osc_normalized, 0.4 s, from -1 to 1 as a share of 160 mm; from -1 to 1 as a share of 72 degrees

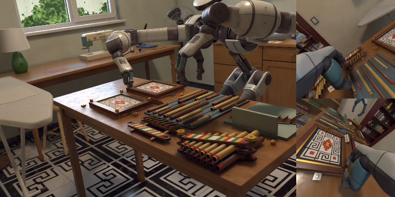R 793 -56 835, 0 0 -100, 26 97 0, 10, tips 23 36 132, 27 79 135, 9 54 86. L 817 507 977, 0 0 -100, -100 -1 0, 58, tips 22 -19 153, 30 -97 155, 6 -97 155. Base. Camera 1543 1336 1265, -50 -81 -31, -82 56 -10

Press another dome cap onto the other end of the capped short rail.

[-0.051, 0.103, 0.098, 0.000, 0.000, -0.049, 0.84, 0.000, 0.000, 0.000, 0.000, 0.000, 0.000, 0.000, 0.007, 0.024, 0.000, 0.000, 0.000, 0.000, 0.000, 0.000, 0.03, 0.000, 0.000, 0.000, 0.000, 0.000, 0.000, 0.000, 0.000, 0.000, 0.000, 0.000, 0.000]
